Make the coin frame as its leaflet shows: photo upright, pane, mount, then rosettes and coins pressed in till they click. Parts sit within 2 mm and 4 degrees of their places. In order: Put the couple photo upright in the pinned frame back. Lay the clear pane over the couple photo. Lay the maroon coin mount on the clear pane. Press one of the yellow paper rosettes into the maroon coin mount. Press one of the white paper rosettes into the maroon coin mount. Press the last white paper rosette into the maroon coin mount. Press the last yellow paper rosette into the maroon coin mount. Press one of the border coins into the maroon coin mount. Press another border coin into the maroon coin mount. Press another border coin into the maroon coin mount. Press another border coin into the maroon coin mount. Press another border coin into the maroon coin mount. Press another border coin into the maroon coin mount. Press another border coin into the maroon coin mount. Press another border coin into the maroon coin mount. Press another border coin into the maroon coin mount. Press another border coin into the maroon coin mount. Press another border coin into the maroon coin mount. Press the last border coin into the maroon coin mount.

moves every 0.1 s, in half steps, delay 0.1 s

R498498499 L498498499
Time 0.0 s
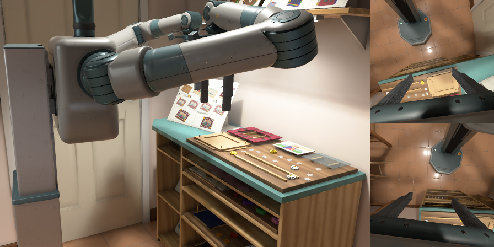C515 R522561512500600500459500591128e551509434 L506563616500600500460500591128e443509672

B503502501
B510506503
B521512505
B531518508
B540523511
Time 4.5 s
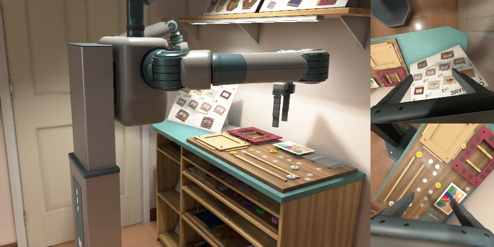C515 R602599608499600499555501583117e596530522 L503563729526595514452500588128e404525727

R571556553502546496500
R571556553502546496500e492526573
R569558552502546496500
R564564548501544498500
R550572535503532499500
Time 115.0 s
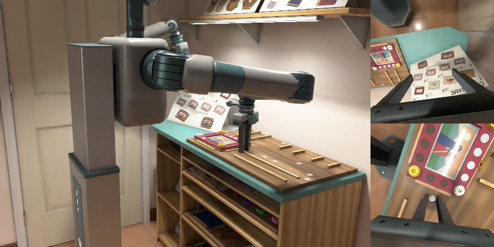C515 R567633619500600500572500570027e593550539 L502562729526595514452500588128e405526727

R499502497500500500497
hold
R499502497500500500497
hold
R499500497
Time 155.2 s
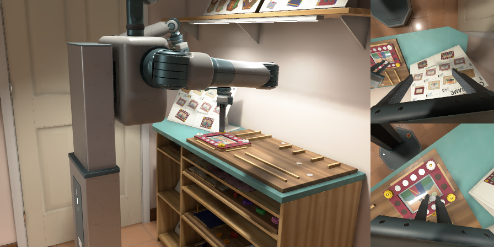C515 R545621664499600499519501598021e575545582 L502562729526596514452500588128e405525727

R462526551
R483528525
R495520507
hold
hold
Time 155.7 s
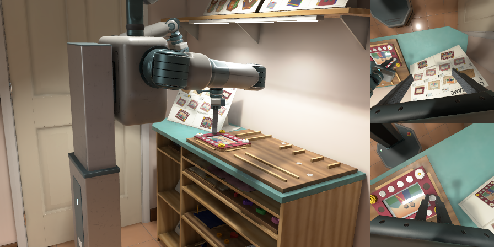C515 R539626673500600500511500599021e566548593 L502562729526596514452500588128e405525727

hold
hold
R499504497500498500492
R501510498
R501512498
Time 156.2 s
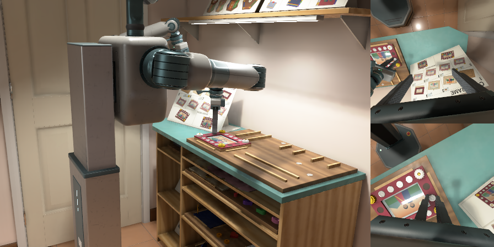C515 R539627673500600500510500599021e566548593 L502562729526595514452500588128e405525727

R499508497500500500510
R499504497501500498505
hold
R500494496
R500490496
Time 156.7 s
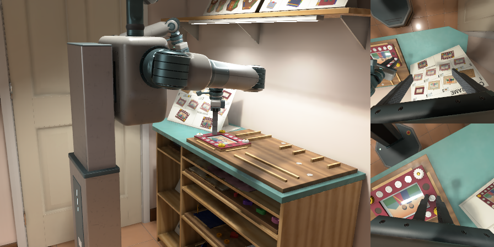C515 R539629673500600500510500600026e565549593 L502562729526595514452500588128e405525727

R500488496
R499490497
hold
hold
R499498497500500500481
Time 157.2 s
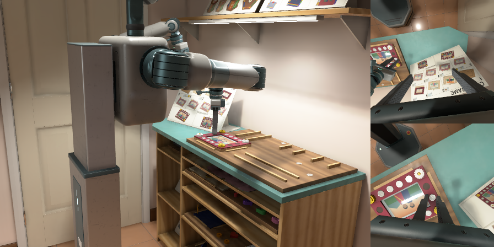C515 R539627673500600500510500600026e566548593 L502562729526596514452500588128e405525727

hold
hold
hold
R499506497
R499520497
R499526497
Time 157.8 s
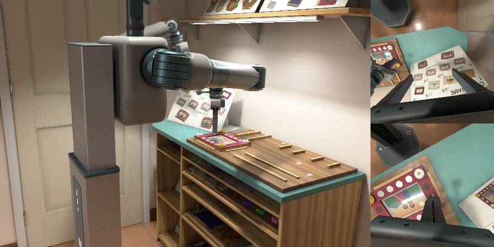C515 R539628673500600500510500600003e566548593 L502562729526595514452500588128e405525727

R499520497
hold
hold
hold
hold
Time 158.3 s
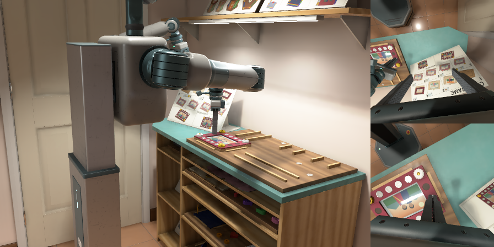C515 R539629673501600500510499600003e565549593 L502562728526595514452500588128e405525727

R499496497
R506476496
R534458486500494500500
R569446477500486500500
R600456465500478500500
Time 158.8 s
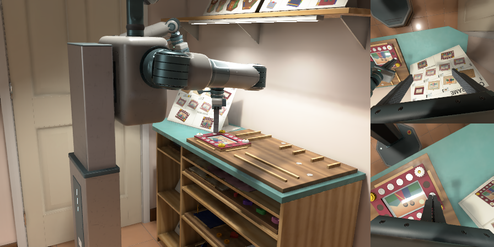C515 R542625673501600500508500600003e566548592 L503563729526596514452500588128e405525727

R622474459500472500527
R632490457500470500500
R636498459500470500500
R636498459500470500500
R636498459500470500500
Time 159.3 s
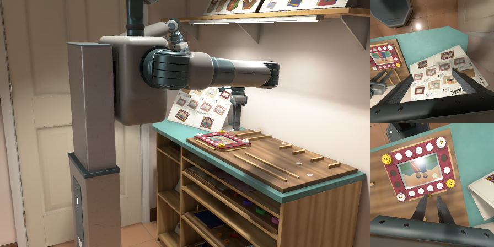C515 R567621665500600500489500599030e575544582 L503562729526595514452500588128e405525727

R636496457501470498500
R636496457501470498500
R636498457501470498500
R636498459500468500500
R636498459501470498500
